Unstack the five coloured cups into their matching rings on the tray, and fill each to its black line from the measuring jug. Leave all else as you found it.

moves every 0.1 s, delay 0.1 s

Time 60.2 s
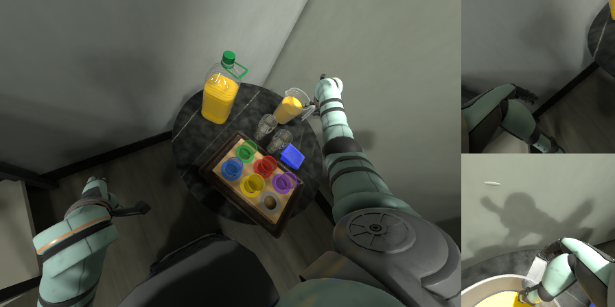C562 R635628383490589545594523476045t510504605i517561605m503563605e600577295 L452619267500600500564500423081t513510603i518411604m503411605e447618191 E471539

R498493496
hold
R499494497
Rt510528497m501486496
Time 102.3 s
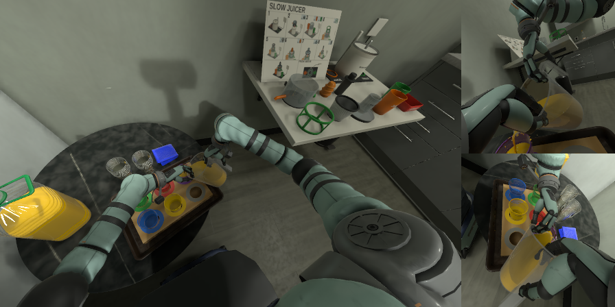C556 R509641326542589484410544509049t513509605i518572606m504571606e576596299 L483658316566575507458544420000t513465604i517455605m504455604e435611228 E471539

hold
hold
hold
hold
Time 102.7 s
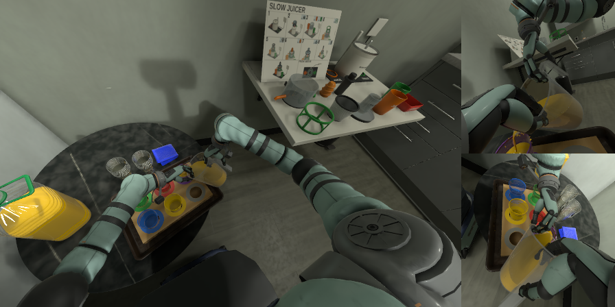C556 R509641326542589484410544509049t513509605i518572606m504571606e576596299 L483658316566575507458544420000t513465604i517455605m504455604e435611228 E471539

hold
hold
hold
hold
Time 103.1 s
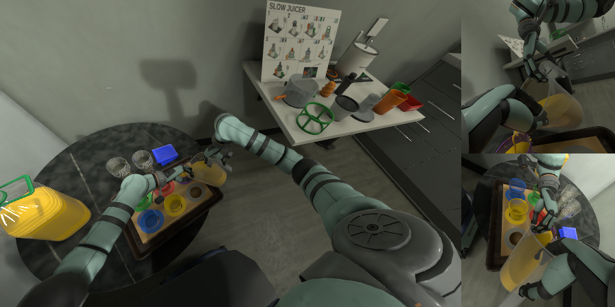C556 R509641326542589484410544509049t513509605i518572606m504571606e576596299 L483658316566575507458544420000t513465604i517455605m504455604e435611228 E471539

hold
hold
Rt506533492m500488497
hold
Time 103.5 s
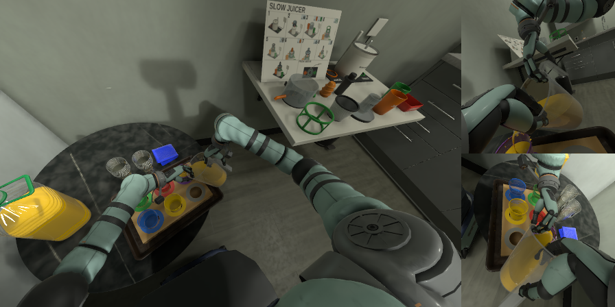C556 R509641326542589484410544509049t513509605i518572606m504571606e576596299 L483658316566575507458544420000t513465604i517455605m504455604e435611228 E471539

hold
R500495499501500503500 L502497498500500502500
R502495499501500505500 L503495498500500504500
R503497499501501508500 L503494498501500506500
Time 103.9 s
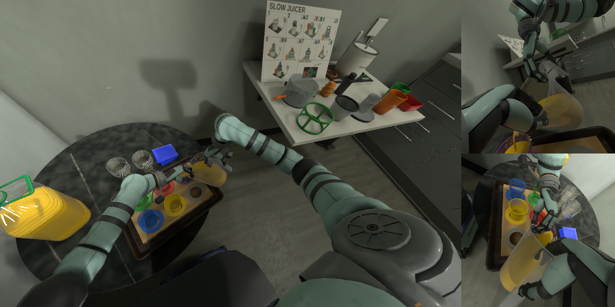C556 R509641326542590485410543508049t513509605i518572606m503571606e576596299 L483657316565576507458543420000t513465604i517455605m504454604e435611228 E471539

R504498498501501509500 L503495498501500507500
R504498498501501508500 L503495498501501505500
R503497499501501506500e503506493 L502495498501501504500
R501496500501501504500
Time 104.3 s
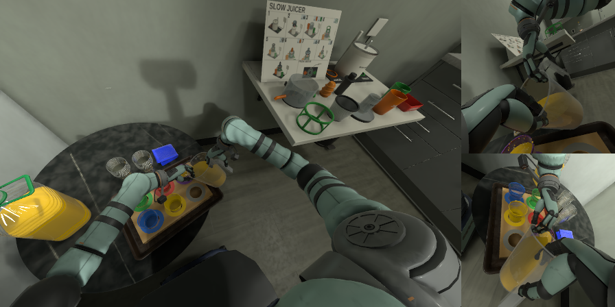C556 R511642326533593485407535509049t514509605i518571606m503571606e581598296 L484656316558581507454540421000t512465604i517455605m504455604e432611227 E471539

L501498499500500501500
R499495499
L501498498
hold
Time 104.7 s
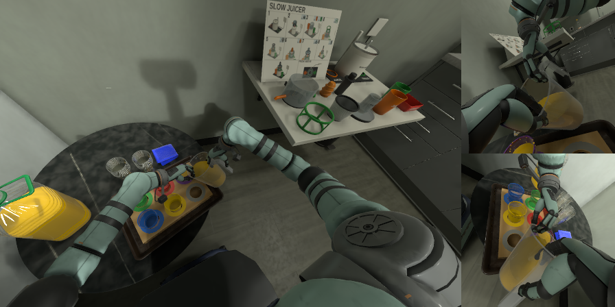C556 R511643326532594486406533509049t514509605i518572606m503571606e582599294 L484656316556582508453539421000t512465604i517455605m504454604e432610227 E471539

hold
hold
hold
Rt504533492
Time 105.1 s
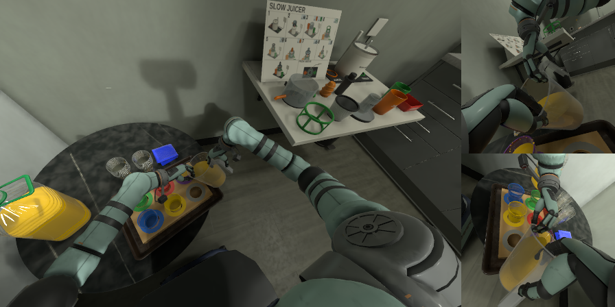C556 R511642326532594486406533509049t514509605i518571606m503571606e582599294 L484656316556582508453539421000t512465604i517455605m504455604e431610227 E471539

hold
hold
hold
hold
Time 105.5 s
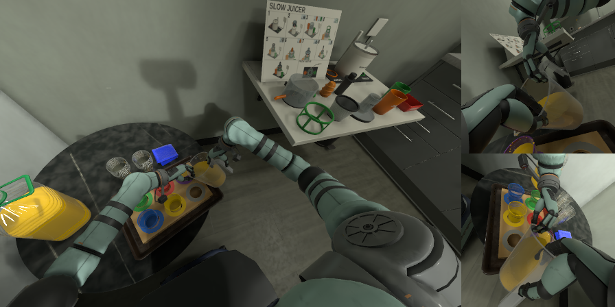C556 R511642326532594486406533509049t513509605i518571606m503571606e582599294 L484656316556582508453539421000t512465604i517455605m504455604e431610227 E471539

hold
hold
hold
hold
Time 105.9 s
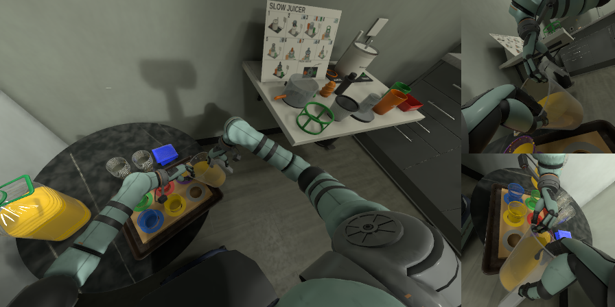C556 R511642326532594486406533509049t513509605i518571606m503571606e582599294 L484656316556582508453539421000t512465604i517455605m504455604e431610227 E471539

hold
hold
hold
hold
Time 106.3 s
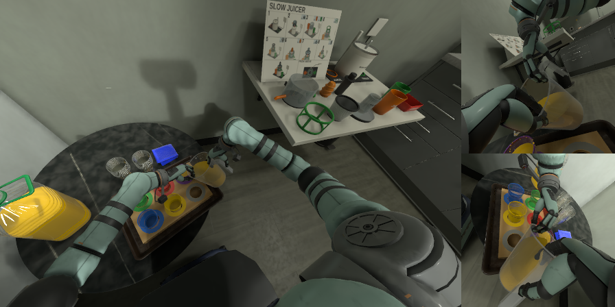C556 R511642326532594486406533509049t513509605i518571606m503571606e582599294 L484656316556582508453539421000t512465604i517455605m504455604e431610227 E471539

hold
hold
hold
hold
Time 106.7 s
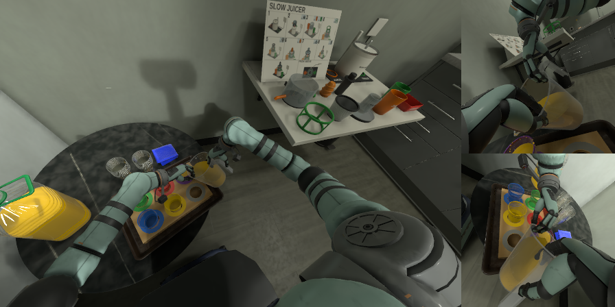C556 R511642326532594486406533509049t513509605i518571606m503571606e582599294 L484656316556582508453539421000t512465604i517455605m504455604e431610227 E471539

hold
hold
hold
hold
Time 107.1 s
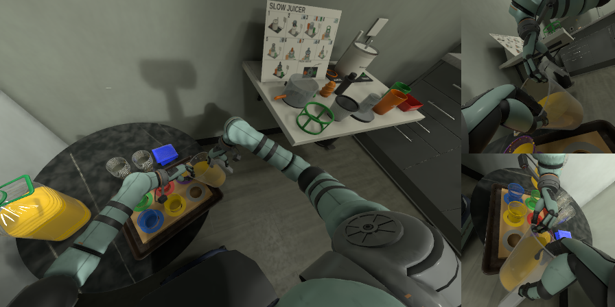C556 R511642326532594486406533509049t513509605i518571606m503571606e582599294 L484656316556582508453539421000t512465604i517455605m504455604e431610227 E471539

hold
hold
hold
hold
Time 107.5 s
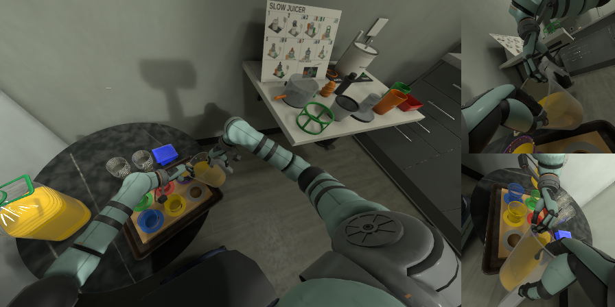C556 R511642326532594486406533509049t513509605i518571606m503571606e582599294 L484656316556582508453539421000t512465604i517455605m504455604e431610227 E471539

hold
hold
hold
hold
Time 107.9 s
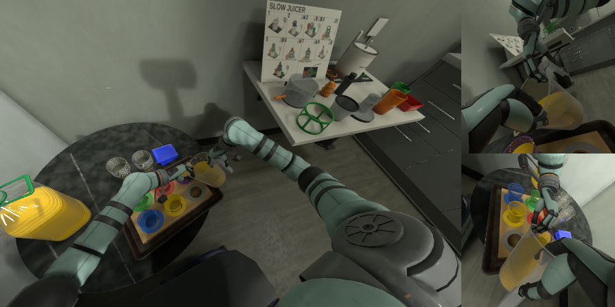C556 R511642326532594486406533509049t513509605i518571606m503571606e582599294 L484656316556582508453539421000t512465604i517455605m504455604e431610227 E471539

hold
hold
hold
hold
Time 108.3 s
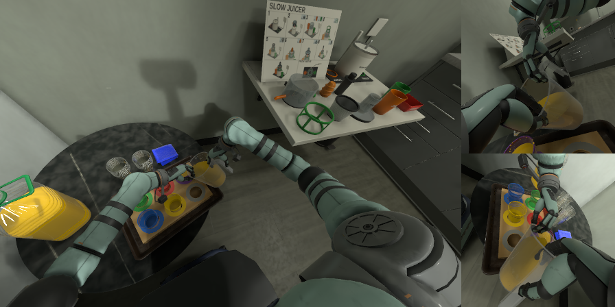C556 R511642326532594486406533509049t513509605i518571606m503571606e582599294 L484656316556582508453539421000t512465604i517455605m504455604e431610227 E471539

hold
hold
Rt503533492
hold
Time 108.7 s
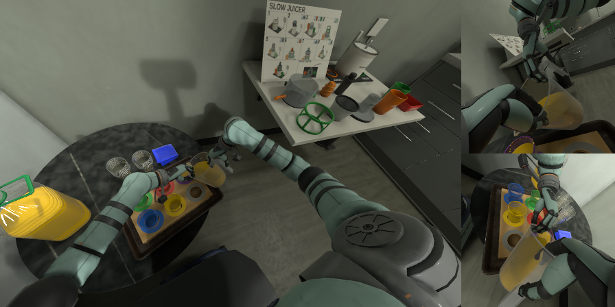C556 R511642326532594486406533509049t513509605i518571606m503571606e582599294 L484656316556582508453539421000t512465604i517455605m504455604e431610227 E471539

hold
hold
hold
hold
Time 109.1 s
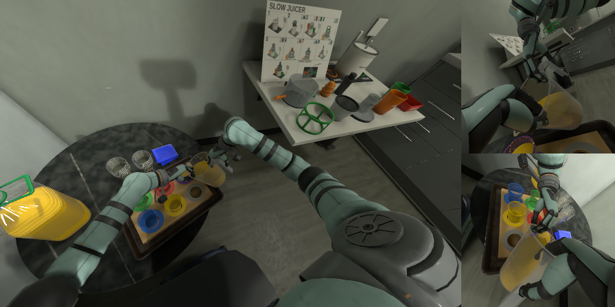C556 R511642326532594486406533509049t512509605i518572606m503571606e582599294 L484656316556582508453539421000t513465604i517455605m504455604e431610227 E471539

hold
hold
hold
hold
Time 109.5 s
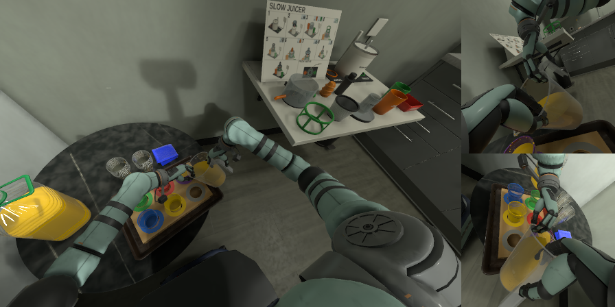C556 R511642326532594486406533509049t512509605i518572606m503571606e582599294 L484656316556582508453539421000t513465604i517455605m504455604e431610227 E471539

R496492497500500502500 L498495497
R494489495 L496492495
R490488492 L492491491
R487488490 L489491488
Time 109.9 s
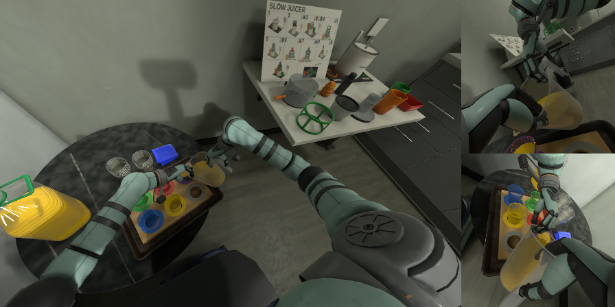C556 R510641325531594486406533509049t512509605i517572606m503571606e581598295 L483654315556582508453539421000t512465604i517455605m504455604e430610226 E471539

R484490487500500503500 L486492486500499500500
R481492485 L483494485t504474486i499519490
R479493484 L482496483500500501500e483499487
R479494484501500502500t505533492 L481497483
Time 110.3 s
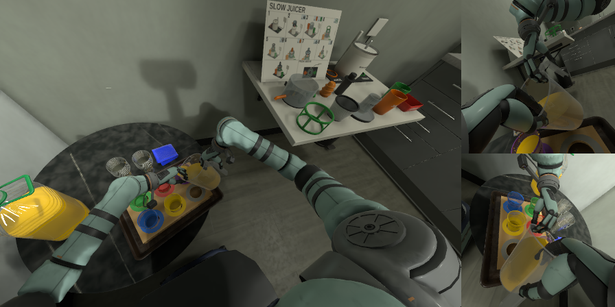C556 R504639320531594486406532508049t512509605i518572606m503571606e578599296 L477652310556583508454539421000t513465604i517455605m504455604e423611219 E471539

R480495484 L482498483i498517492
R481495484500500503500e483507498 L483498483500500500500
R483495486e484506498 L485498485
R485496489e486504499 L487499488
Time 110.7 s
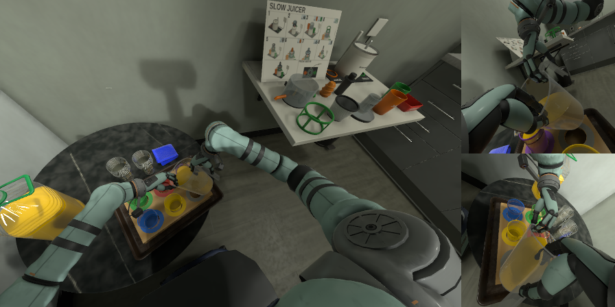C556 R496638314530594486405532508049t512509605i518571606m503571606e573601296 L468651303555583509453539421000t513466604i518455605m504455604e417611212 E471539

R489496492e489503500 L491499491500500500500
R493496494e492502500 L495499493
Re495501500
R498495499
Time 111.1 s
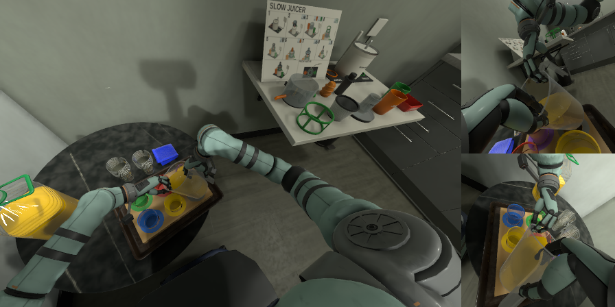C556 R491638310530594486405531507049t512509605i518571606m503571606e569602295 L464651299555583509454539420000t513466604i518455605m504455604e414611208 E471539

hold
hold
hold
hold
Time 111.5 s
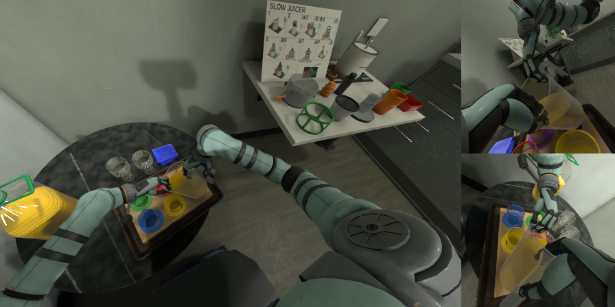C556 R491638310530594486405531507049t512509605i518571606m503571606e569602295 L464651299555583509454539420000t513466604i518455605m504455604e414611208 E471539

hold
hold
hold
hold
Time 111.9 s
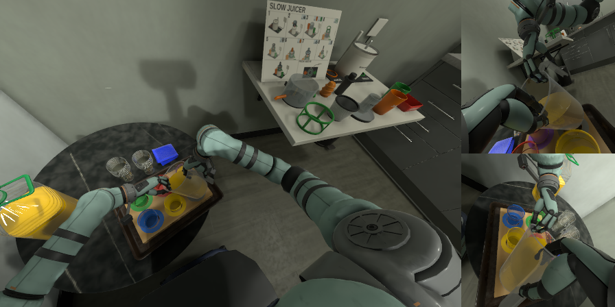C556 R491638310530594486405531507049t512509605i518571606m503571606e569602295 L464651299555583509454539420000t513466604i518455605m504455604e414611208 E471539

hold
R498495499500500501500 L501499499
R498495499500500500500t506533492i499490500 L501500499500500499500
R498495500500501500500 L501500499500500497500
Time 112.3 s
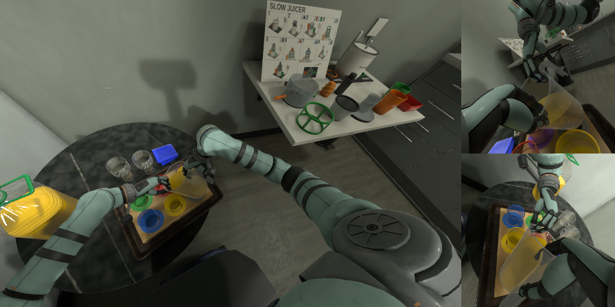C556 R491638310531594486405532507049t512509605i518571606m503571606e569602296 L463651299555583509454539420000t513466604i518455605m504455604e414611208 E471539

R497495500500501499500 L501500499500500497500
R496494499500501498500 L501500499499500497500
R496493499500501498500 L501500499499500496500
R496493500500500498500 L501500499500500495500
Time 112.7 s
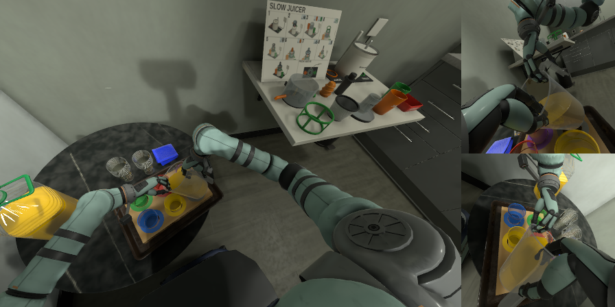C556 R490638310535593486407536507049t513509605i517571606m503571606e566601297 L463652299558581508456540420000t513466604i518456605m504455604e415611208 E471539

R496494500500500497500 L501502498500500495500
R495495500500501497500 L501503498500501495500
R495496500500501497500 L501503499500501495500
R495495500500501497500 L501502499499500496500
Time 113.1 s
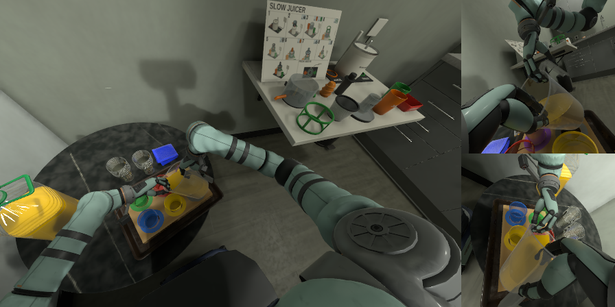C556 R489637310541590486410542507049t513509605i517571606m503571606e562599300 L463653299564576508459543420000t513466604i518455605m504455604e418612208 E471539

R495495500500501497500 L501502499499500496500
R495496500500501498500 L501502499500500495500
R495495500500501498500 L501502499500500496500
R496496500500501498500 L501502499500500497500
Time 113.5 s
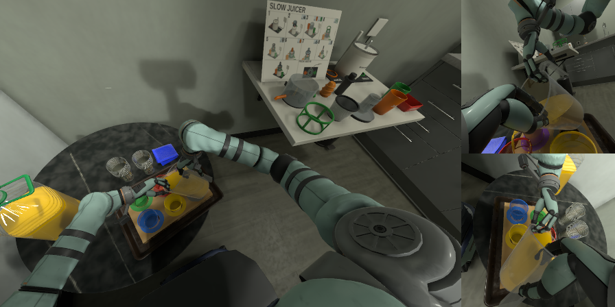C556 R488637310547587485413548506049t513509605i517571606m503571606e558597302 L463654299569572508462546420000t513466604i518456605m504455604e420613209 E471539

R496496500500501499500 L501501499500500497500
R496497500500501499500 L502502499499501497500
R497498500 L502502499
R498498499 L502501499500500499500
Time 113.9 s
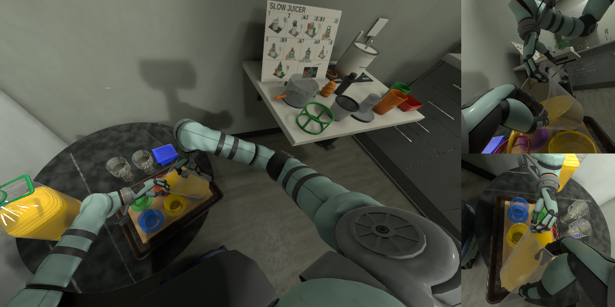C556 R486637311551584484415553506049t513509605i517571606m503571606e555595303 L463656300573568507464547419000t513466604i518456605m504455604e422614210 E471539

R498497499501501501500 L502500499
hold
hold
hold
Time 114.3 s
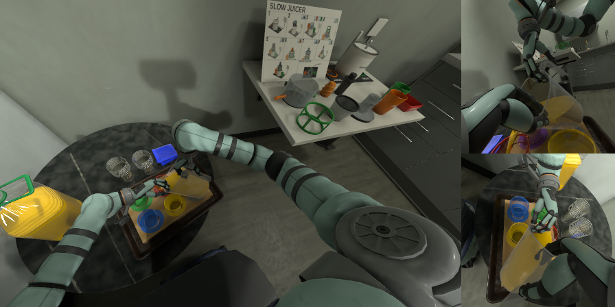C556 R486638311552584485416554506049t513509605i517571606m503571606e554595303 L463657300573568507465547419000t513466604i518456605m504455604e422614211 E471539

hold
hold
hold
hold
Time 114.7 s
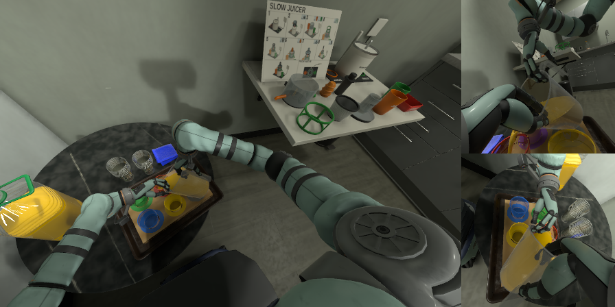C556 R486638311552584485416554506049t513509605i517571606m503571606e554595303 L463657300573568507465547419000t513466604i518456605m504455604e422614211 E471539

hold
hold
hold
hold
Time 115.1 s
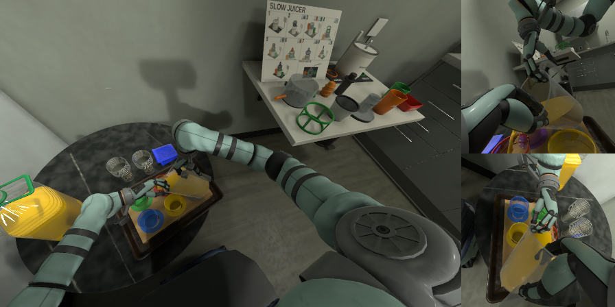C556 R486638311552584485416554506049t513509605i517571606m503571606e554595303 L463657300573568507465547419000t513466604i518456605m504455604e422614211 E471539

hold
hold
hold
hold
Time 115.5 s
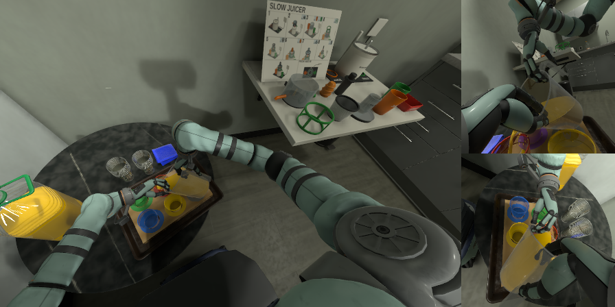C556 R486638311552584485416554506049t513509605i517571606m503571606e554595303 L463657300573568507465547419000t513466604i518456605m504455604e422614211 E471539

hold
hold
hold
hold
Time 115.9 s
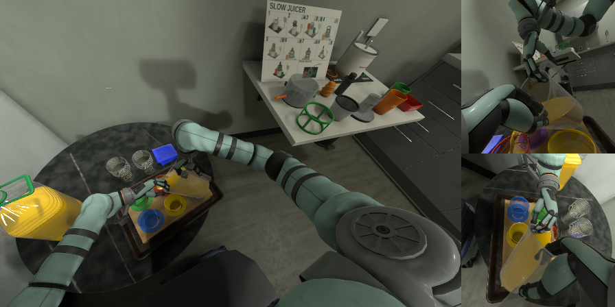C556 R486638311552584485416554506049t513509605i517571606m503571606e554595303 L463657300573568507465547419000t513466604i518456605m504455604e422614211 E471539

hold
hold
hold
hold
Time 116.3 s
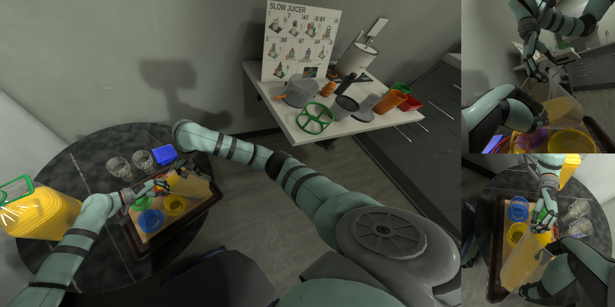C556 R486638311552584485416554506049t513509605i517571606m503571606e554595303 L463657300573568507465547419000t513466604i518456605m504455604e422614211 E471539

Lt505474486i497517491m500507497
hold
hold
hold
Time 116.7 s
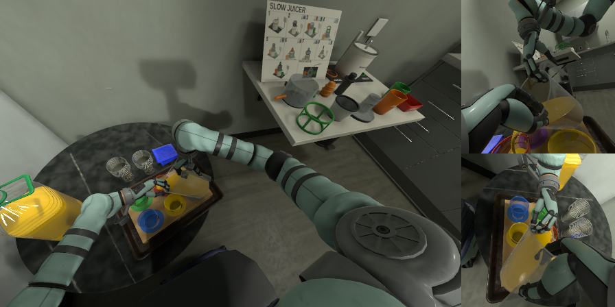C556 R486638311552584485416554506049t513509605i517571606m503571606e554595303 L463657300573568507465547419000t514466604i519456605m504455604e422614211 E471539

Lt504473486i497515492
hold
hold
Li499519490
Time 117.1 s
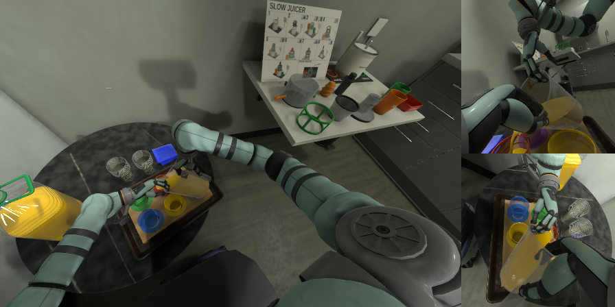C556 R486638311552584485416554506049t513510605i517571606m503571606e554595303 L463657300573568507465547419000t513466604i517456605m504455604e422614211 E471539

Li500520489
hold
Li499518490
hold
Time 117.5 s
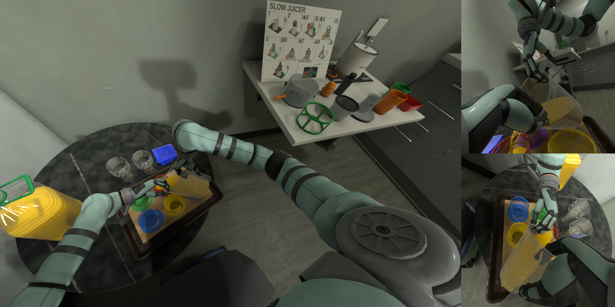C556 R486638311552584485416554506049t513509605i517571606m503571606e554595303 L463657300573568507465547419000t513466604i517456605m504455604e422614211 E471539

hold
hold
hold
hold
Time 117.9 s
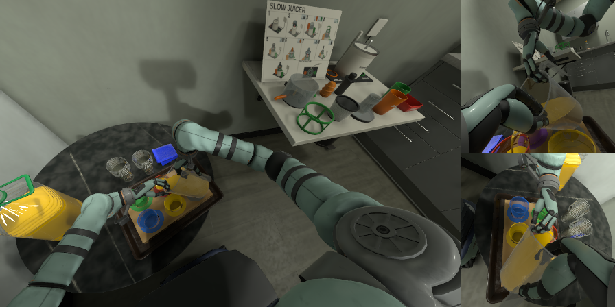C556 R486638311552584485416554506049t513509605i517571606m503571606e554595303 L463657300573568507465547419000t513466604i517456605m504455604e422614211 E471539

hold
hold
hold
hold
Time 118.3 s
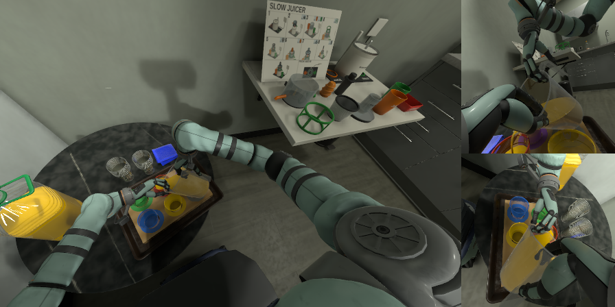C556 R486638311552584485416554506049t513509605i517571606m503571606e554595303 L463657300573568507465547419000t513466604i517456605m504455604e422614211 E471539

hold
hold
hold
hold
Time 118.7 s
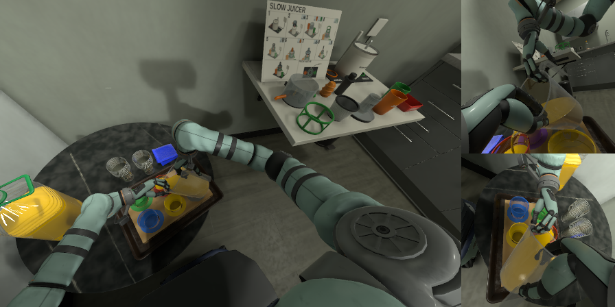C556 R486638311552584485416554506049t513509605i517571606m503571606e554595303 L463657300573568507465547419000t513466604i517456605m504455604e422614211 E471539

hold
hold
hold
hold
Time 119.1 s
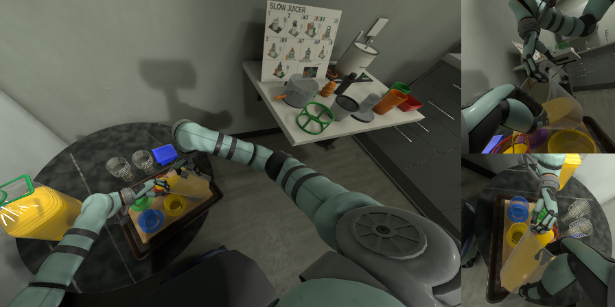C556 R486638311552584485416554506049t513509605i517571606m503571606e554595303 L463657300573568507465547419000t513466604i517456605m504455604e422614211 E471539

hold
hold
hold
hold
